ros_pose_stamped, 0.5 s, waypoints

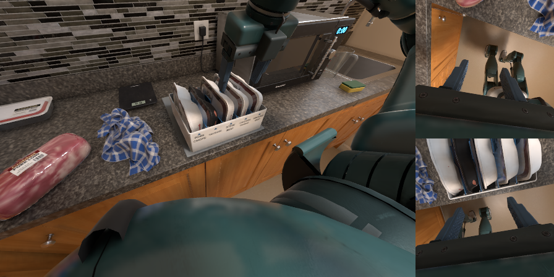R 334 -249 1156, 27 -1 -96, -6 -100 0, 80. L 298 259 1183, 1 0 -100, 0 -100 0, 59. Base. Head -29 49. Camera 98 -37 1307, 58 -32 -75, -48 -88 0
right_pose: {position: {x: 0.3335, y: -0.2492, z: 1.1563}, orientation: {x: 0.990, y: -0.029, z: 0.138, w: 0.003}}
right_gripper: {position: 0.0798}
left_pose: {position: {x: 0.2982, y: 0.2586, z: 1.1825}, orientation: {x: 1.000, y: -0.001, z: 0.005, w: 0.002}}
left_gripper: {position: 0.0594}
base: {forward: 0.0000, left: 0.0000, turn_left: 0.000}
head: {pan: -0.499, tilt: 0.851}

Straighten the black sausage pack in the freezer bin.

right_pose: {position: {x: 0.3386, y: -0.2361, z: 1.1408}, orientation: {x: 0.995, y: -0.029, z: 0.100, w: 0.003}}
right_gripper: {position: 0.0393}
left_pose: {position: {x: 0.2983, y: 0.2587, z: 1.1825}, orientation: {x: 1.000, y: -0.001, z: 0.005, w: 0.002}}
base: {forward: -0.0001, left: 0.0000, turn_left: 0.000}
